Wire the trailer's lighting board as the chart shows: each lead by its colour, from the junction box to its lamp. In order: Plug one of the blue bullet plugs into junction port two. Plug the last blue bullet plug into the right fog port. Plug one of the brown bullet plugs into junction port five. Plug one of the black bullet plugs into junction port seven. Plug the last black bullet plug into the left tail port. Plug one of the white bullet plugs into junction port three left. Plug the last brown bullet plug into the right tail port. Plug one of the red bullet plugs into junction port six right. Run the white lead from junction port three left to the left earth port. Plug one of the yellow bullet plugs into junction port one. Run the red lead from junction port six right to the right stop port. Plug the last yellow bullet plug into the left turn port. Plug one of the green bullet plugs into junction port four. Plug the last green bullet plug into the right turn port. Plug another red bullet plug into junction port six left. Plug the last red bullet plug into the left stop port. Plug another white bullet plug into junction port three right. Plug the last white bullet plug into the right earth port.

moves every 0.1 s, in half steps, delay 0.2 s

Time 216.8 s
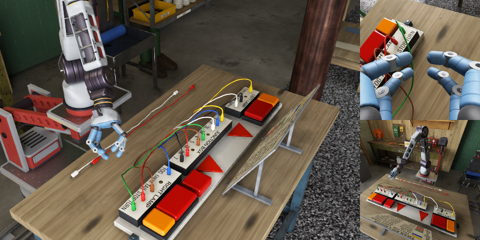C537 R447702477515565425403525502019t518482631i518518631m482520646r482480646e407590578

R453544577473554529500
R460546568474550539500
R468546553477542542500
R478544538481532541500
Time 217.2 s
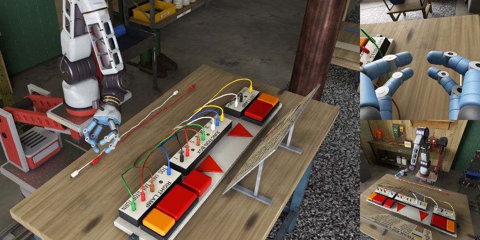C537 R435709493479549415409522535019t518482631i518518631m482520646r482481646e420593575

R484540524487522532500
R487536515496512521500
R489526508503504511500
hold
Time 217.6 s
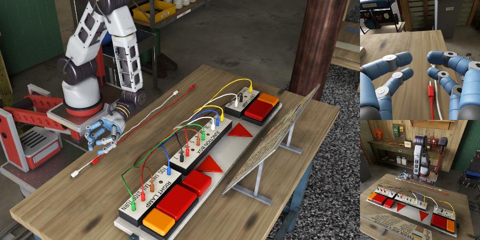C537 R428717501450528418416505554019t518482631i518518631m482520646r482481646e445607564

hold
hold
hold
R504522513501510499500
